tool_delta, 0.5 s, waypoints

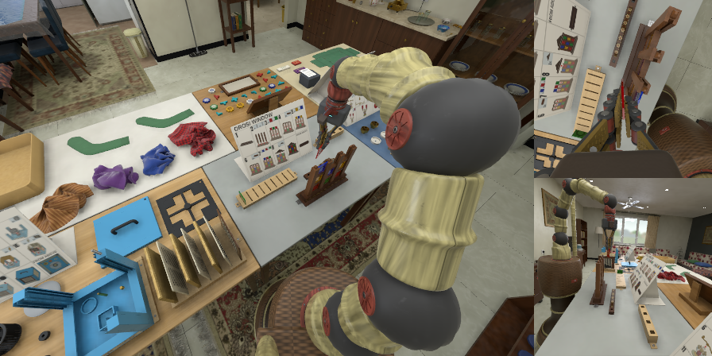R 219 567 568, -1 100 0, 80 1 -59, 3. Base. Camera 877, 0 81 58, 100 0 0

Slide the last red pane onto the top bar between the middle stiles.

R537558488500501540497 B500500500
